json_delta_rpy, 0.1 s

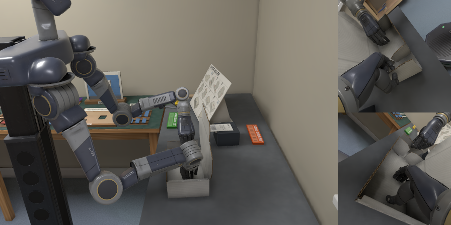R 468 -71 17, 1 1 -100, 6 100 1, 58, tips 16 9 124, 21 83 125, 4 82 125, -12 83 122, -28 86 109. L 485 163 56, 0 14 -99, 3 99 14, 0, tips 17 -37 106, 19 -51 107, 7 -45 64, -10 -43 57, -22 -42 51. Base. Camera 353 -1031 749, 6 91 -40, 100 -9 -5

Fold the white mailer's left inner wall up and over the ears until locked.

{"right": {"grip": 0.58}, "left": {"position": {"x": -0.4, "y": -7.8, "z": 7.5}, "rotation": {"roll": 2.6, "pitch": -0.3, "yaw": 0.1}}}
